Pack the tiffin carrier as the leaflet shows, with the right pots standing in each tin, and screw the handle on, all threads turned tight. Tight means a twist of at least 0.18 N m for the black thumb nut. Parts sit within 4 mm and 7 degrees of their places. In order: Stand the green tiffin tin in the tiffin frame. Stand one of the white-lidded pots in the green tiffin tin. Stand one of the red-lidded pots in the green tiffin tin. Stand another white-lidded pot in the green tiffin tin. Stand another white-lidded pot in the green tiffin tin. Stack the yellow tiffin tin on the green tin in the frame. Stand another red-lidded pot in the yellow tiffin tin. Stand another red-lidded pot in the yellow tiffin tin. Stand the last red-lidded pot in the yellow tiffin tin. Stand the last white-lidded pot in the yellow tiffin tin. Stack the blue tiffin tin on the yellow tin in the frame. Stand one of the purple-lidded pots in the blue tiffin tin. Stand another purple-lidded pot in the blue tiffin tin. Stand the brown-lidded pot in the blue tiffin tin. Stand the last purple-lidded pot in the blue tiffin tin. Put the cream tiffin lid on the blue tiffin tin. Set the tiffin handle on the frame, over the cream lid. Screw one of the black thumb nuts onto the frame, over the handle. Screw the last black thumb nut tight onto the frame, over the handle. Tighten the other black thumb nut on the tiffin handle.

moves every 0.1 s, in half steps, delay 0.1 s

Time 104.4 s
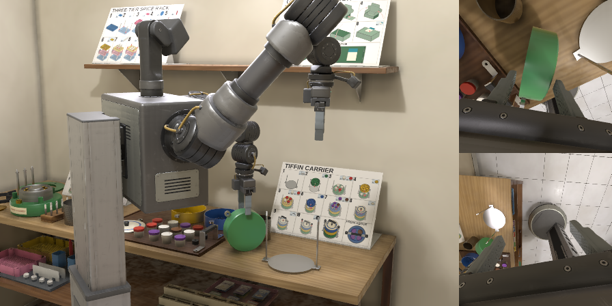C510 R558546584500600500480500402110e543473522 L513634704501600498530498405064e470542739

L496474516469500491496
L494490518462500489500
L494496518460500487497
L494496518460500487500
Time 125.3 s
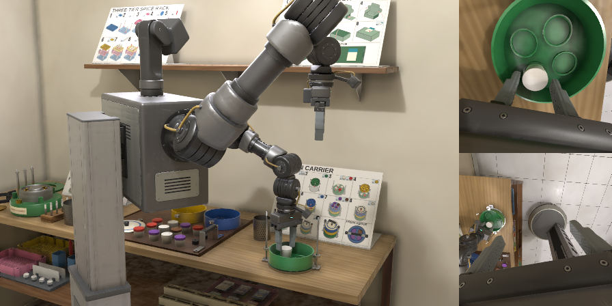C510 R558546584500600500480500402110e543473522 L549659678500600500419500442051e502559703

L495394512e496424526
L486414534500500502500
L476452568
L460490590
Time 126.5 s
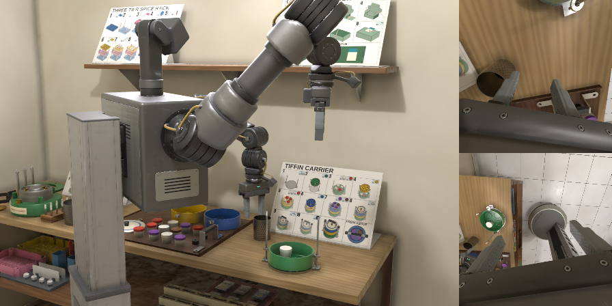C510 R558546584500600500480500402110e543472522 L520642712500600500418501442054e472545737

L401518549
L400518547
L400516547e403502534
Re498502500 L400516547e402498528
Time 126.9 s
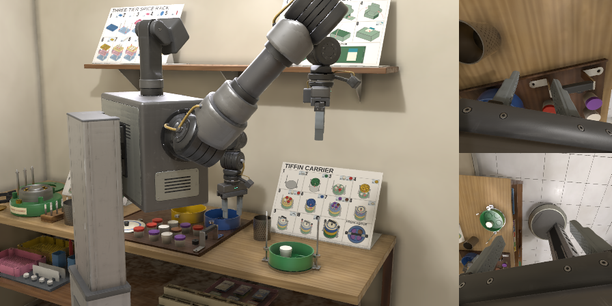C510 R558546584500600500480500402110e543472522 L500646723500600500418500443054e453547747

L400516547500502500500
L402520547
L406518546
L424524535
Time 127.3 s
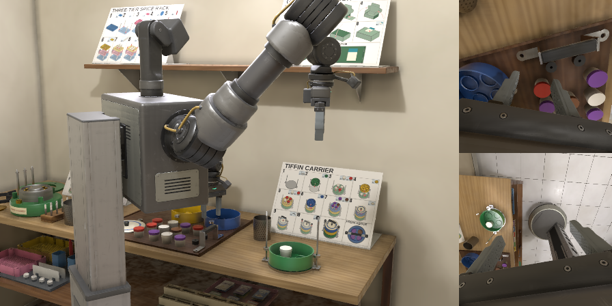C510 R558546584500600500480500402110e543473522 L479649732500600500417500444054e432547752

L454528522
L482526511
L495518503
hold
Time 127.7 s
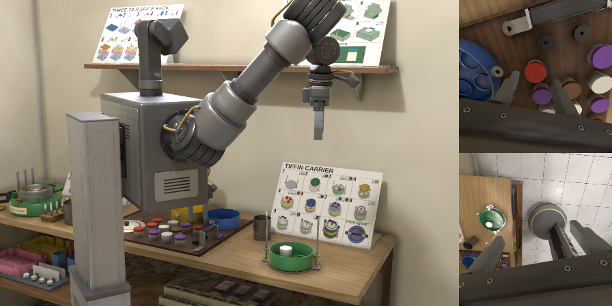C510 R558546584500600500480500402110e543473522 L468654737500600500417500444054e421549753

hold
L500500500
hold
hold
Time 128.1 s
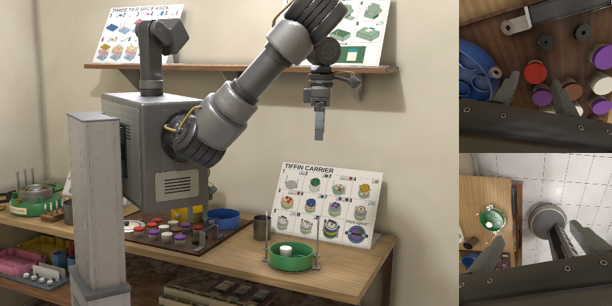C510 R558546584500600500480500402110e543473522 L468656738500600500417500444054e422550753

L500508500
L500516500
L500530500
L500538500
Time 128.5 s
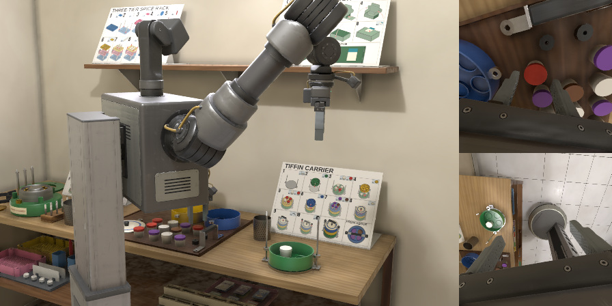C510 R558546584500600500480500402110e543473522 L468657738500600500417500444054e422551753

L500534500e514512499
L500524500
hold
hold
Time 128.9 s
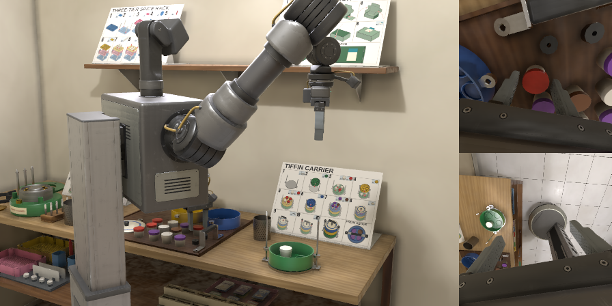C510 R558546584500600500480500402110e543473522 L469664738500600500417500444054e425554752

L500500500
L500500500500500500460
L500500500500500500460
L500500500500500500460
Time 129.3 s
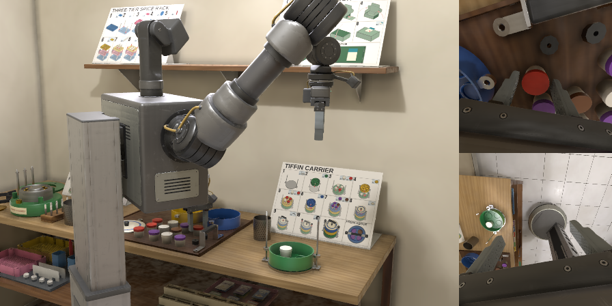C510 R558546584500600500480500402110e543473522 L468664738500600500417500444054e425554752

hold
L500500498500500500460
L500500498500500500490
L500492500500500500490
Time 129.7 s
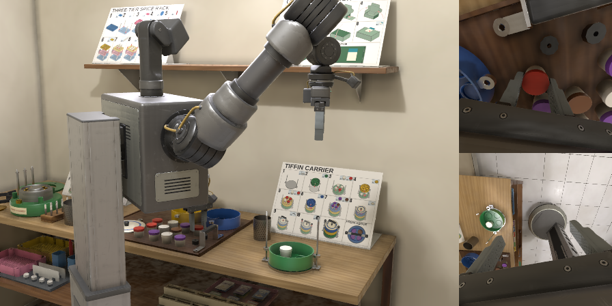C510 R558546584500600500480500402110e543473522 L468664738500600500417500444041e425554752

L500476500500500500490
L507448496
L518418489
L535408477
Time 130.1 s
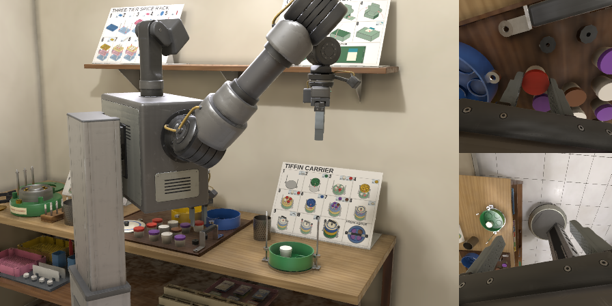C510 R558546584500600500480500402110e543473522 L469657737500600500417500444041e423552752

L555414464
L577432452e577462495
L590452447e600468488
L595466444498498500500
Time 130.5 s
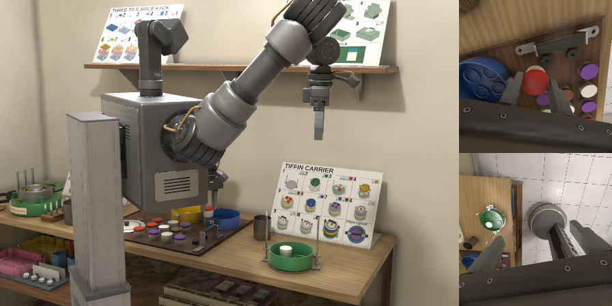C510 R558546584500600500480500402110e543473522 L481641730500600501417500444041e431544752

L598470439
L596472439
L598472439
L597474441
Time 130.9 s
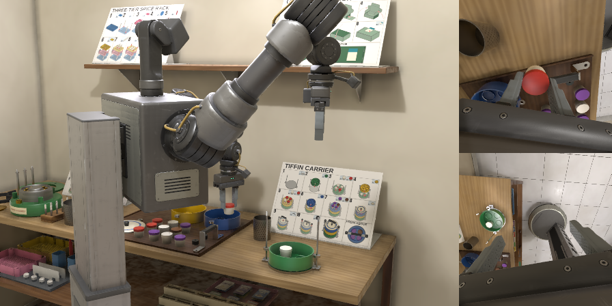C510 R558546584500600500480500402110e543473522 L499636719500600500418500443041e452540747

L596474439e597478449
L598472437
L594472438e589472437
L592472432e588466429
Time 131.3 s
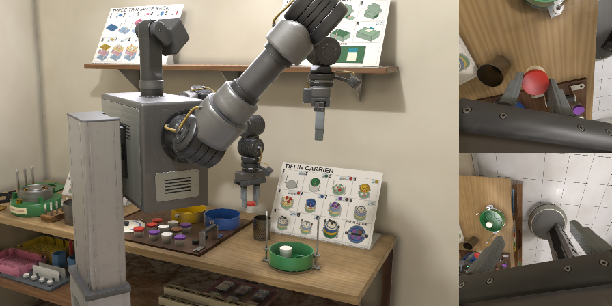C510 R558546584500600500480500402110e543473522 L521630705500600500418500443041e472537737

L588472429e581472426
L582472424502498500500e577482421
L577474419e569488421
L571474412e566492416
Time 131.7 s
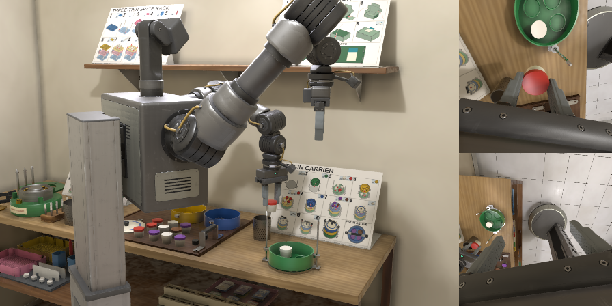C510 R558546584500600500480500402110e543473522 L539624690500600500418500442041e490531722

L563474406
L557482404
L550498401
L540530412
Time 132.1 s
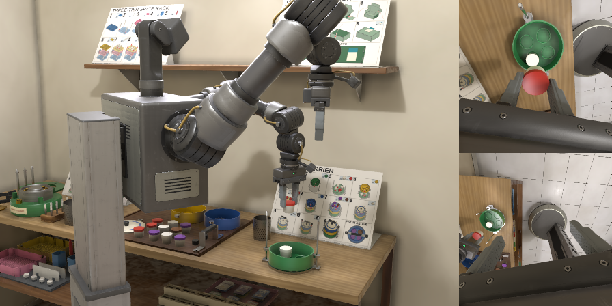C510 R558546584500600500480500402110e543473522 L551620671500600500418500442041e502530704

L526570438500498498500
L515600468
L505614488
L500616500
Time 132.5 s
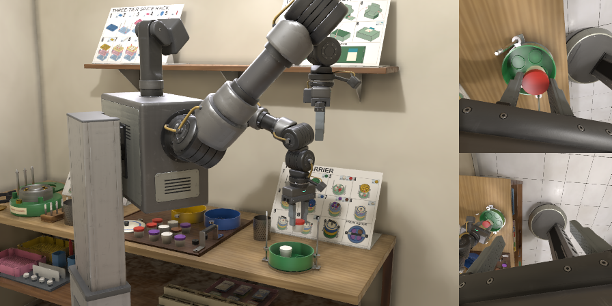C510 R558546584500600500480500402110e543473522 L557635659500600500419500441041e509540691

L499618502
L499602502
L498578500
L500550502
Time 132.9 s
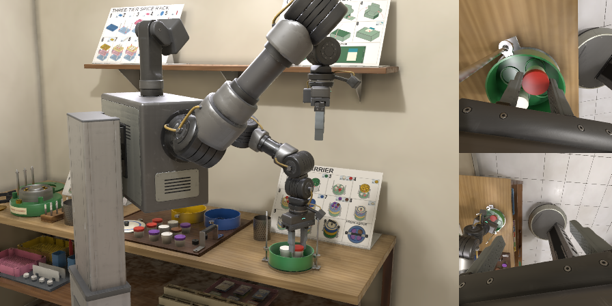C510 R558546584500600500480500402110e543473522 L556655659500600500419500441041e510557686

L500534502
L499520502
L498508500
hold
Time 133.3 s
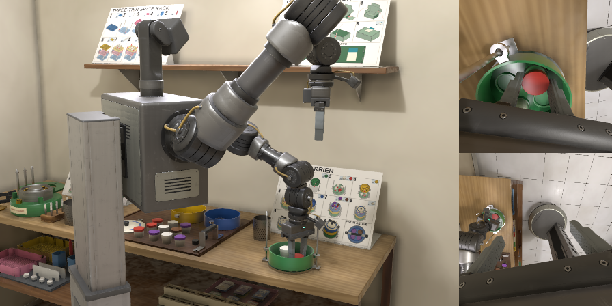C510 R558546584500600500480500402110e543473522 L557663659500600500419500441041e509563683

hold
L500500500500500502510
hold
hold
hold
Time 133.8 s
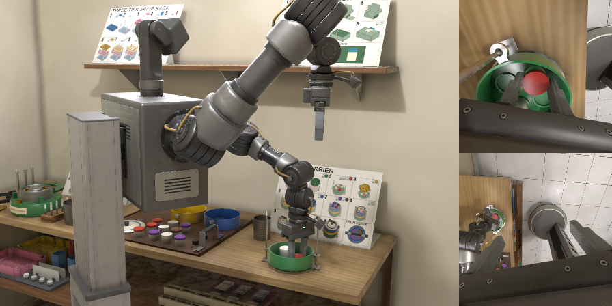C510 R558546584500600500480500402110e543473522 L557663659500600500419500442045e509563683

hold
hold
L500490500
L500474500
L497446503e500458525
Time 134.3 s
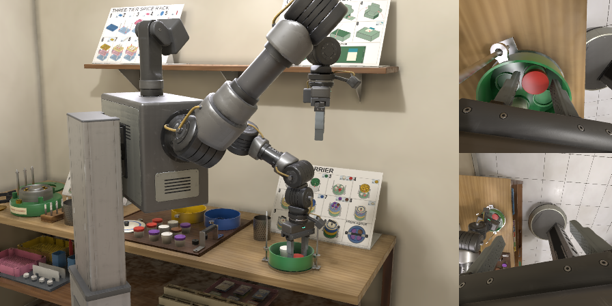C510 R558546584500600500480500402110e543473522 L556663659500600500419500442051e509562683

L493416506498496500500e499436537
L478404520498490500500e492430558
L457412535500482500500e476438578
L433440554500476500500e462458596
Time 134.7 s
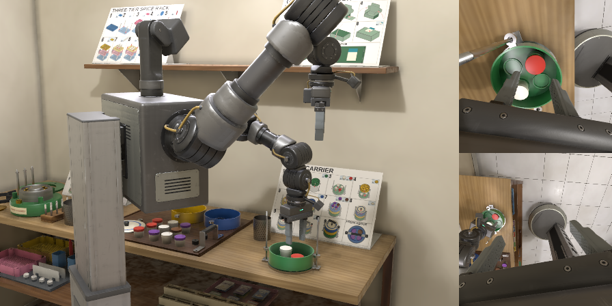C510 R558546584500600500480500402110e543473522 L554646662500600500422500438051e509551690

L415472566500474500500e449480603
L404498571499474502500
L399508568499474502500
L396508563499474502500
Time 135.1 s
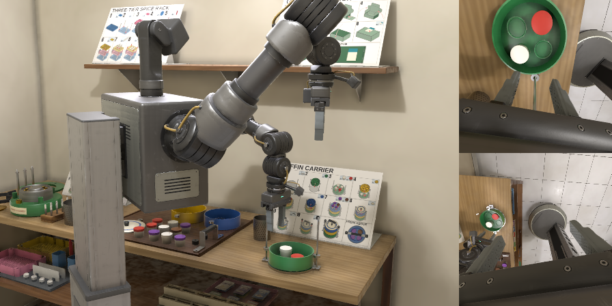C510 R558546584500600500480500402110e543473522 L537641675500600500434500425051e499546711

L396508555500476500500
L393508551500476502500e426504574
L393508549500476502500e426502566
L391506550500474502503e417504566
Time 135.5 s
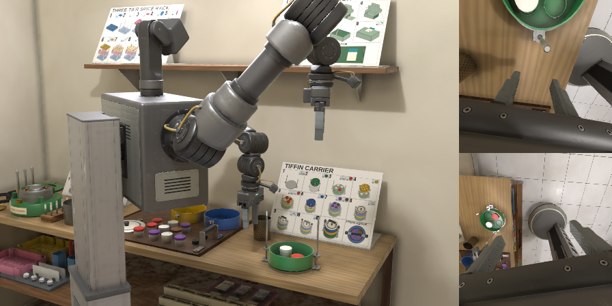C510 R558546584500600500480500402110e543473522 L518642685500600500446500416051e484548728

L388508546500474500500e411506563
L389508544498476500500
L389508544499476502500
L389508544500474502500
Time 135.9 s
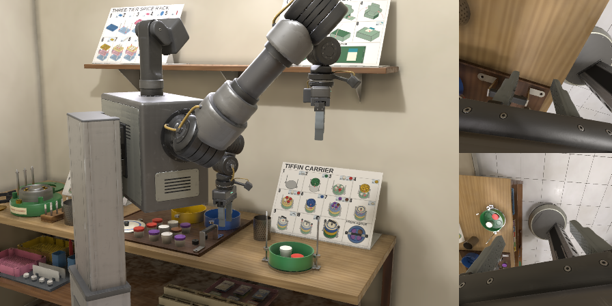C510 R558546584500600500480500402110e543473522 L496644694501600500462500407054e466549741

L391506541500474502500
L389508544500476500500
L389508544500476500500
L389508544500476500500
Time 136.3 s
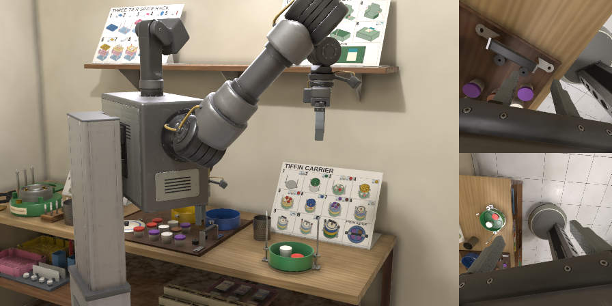C510 R558546584499600500480500402110e543473522 L470645705500600500481500402054e443551750

L389508544500474502500
L393514541500476502500
L400526539500476500500
L421534532500480500500
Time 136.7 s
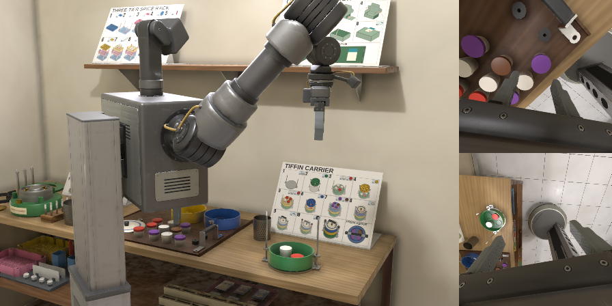C510 R558546584500600500480500402110e543473522 L448648713500600500499500400054e413551752

L455538519500488500500
L485530508
L500516502
L502504500
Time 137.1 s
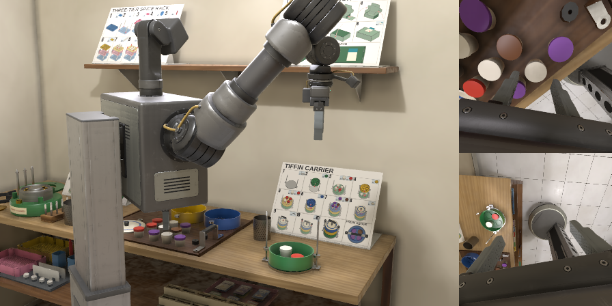C510 R558546584500600500480500402110e543473522 L440655717500600500507500400054e399552750

hold
hold
L500508500
L502520500
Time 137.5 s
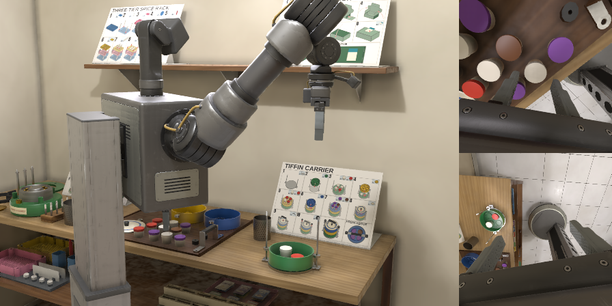C510 R558546584500600500480500402110e543473522 L440655717500600500507500400054e399553750

L502532500e519508503
L500540500e519514502
L500536500
L498526499
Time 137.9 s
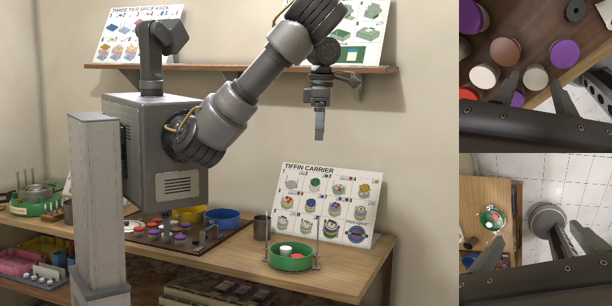C510 R558546584500600500480500402110e543473522 L440661717500600500506500400054e402555750

L500512500
L500504500
hold
L500500500500500500460
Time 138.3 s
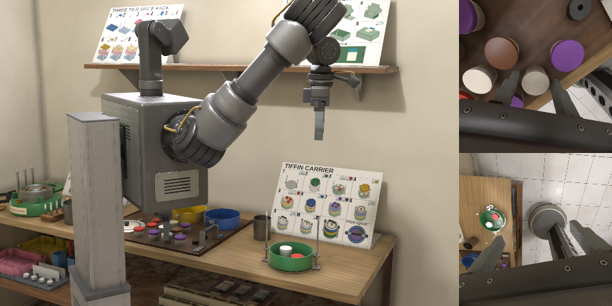C510 R558546584500600500480500402110e543473522 L440664717500600500506500400054e403557750

L500500500500500500460
L500500500500500500460
L500500500500500500460
L500496500500500500490
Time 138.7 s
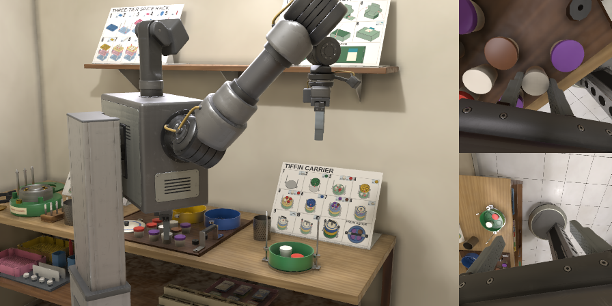C510 R558546584500600500480500402110e543473522 L440664717500600500506500400041e403557750

L500482500500500500490
L501464498500500500490
L511434495
L528414489500498500500
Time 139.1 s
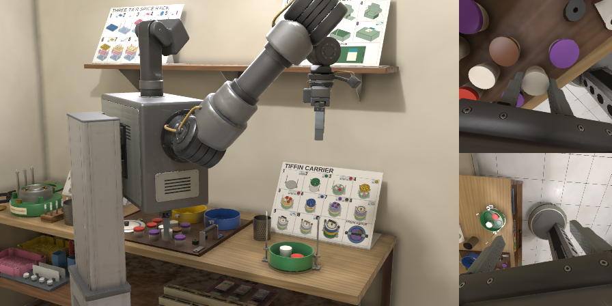C510 R558546584500600500480500402110e543473522 L440659717500600500506500400041e401555750

L555416480
L580430472e607474515
L597446468500498502500
L605454466
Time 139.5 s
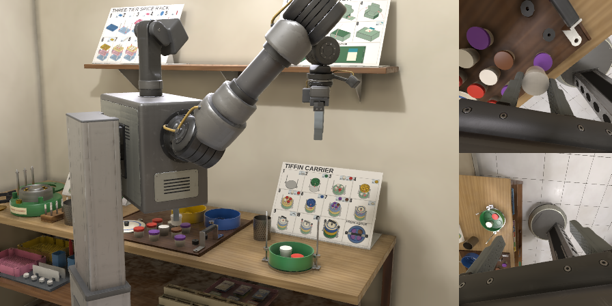C510 R558546584500600500480500402110e543473522 L452643712501600500507500400041e411550752

L604460462
L605458460500498500500e638458482
Re504498499 L601458461e629444472
L601458461e615446465
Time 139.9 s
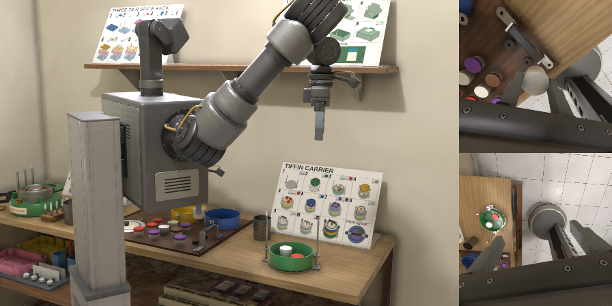C510 R558546584500600500480500402110e543472522 L474635705500600500509500400041e439543751

L601458457
L600456453500498500500
L597458451
L597460449500498498500e587462443
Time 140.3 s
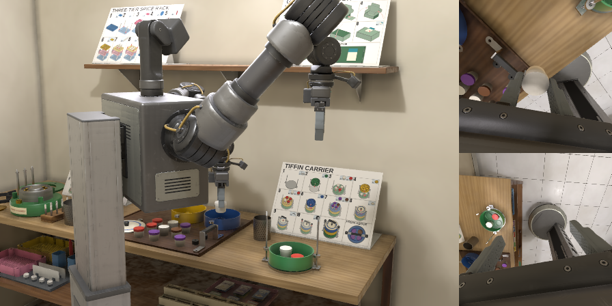C510 R558546584500600500480500402110e543473522 L492627697499600500510500400041e461534743

L596458445e583448436
L593458444500498498500e576446432
L593458442e570458431
L592458440
